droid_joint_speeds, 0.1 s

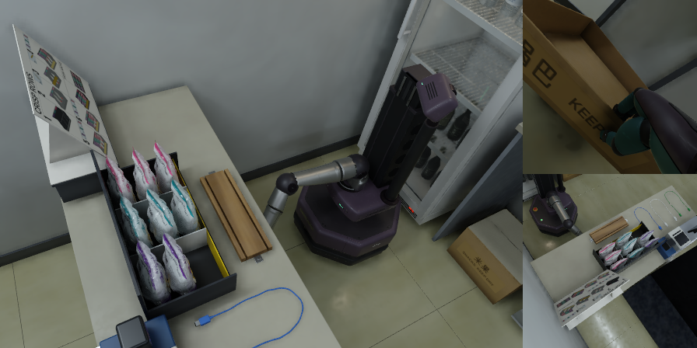R joints 2 87 31 55 75 -73 -62, 710 -29 162, 3 -37 -93, 56 -76 33, 0, tips 16 38 124, 21 52 126, 5 50 125, -13 49 121, -27 51 109. Torso joints 128. Base. Camera 1046 840 1896, -32 -55 -77, -91 42 8

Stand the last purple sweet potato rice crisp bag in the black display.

[-0.06, -0.20, -0.04, 0.33, -0.05, -0.22, 0.23, 1.00, 0.000, 0.000, 0.000, 0.000, 0.000, 0.000, 0.000, 0.000, 0.000, 0.000, 0.000, 0.000, 0.000, 0.000, 0.000, 0.000, 0.000, 0.000, 0.00]
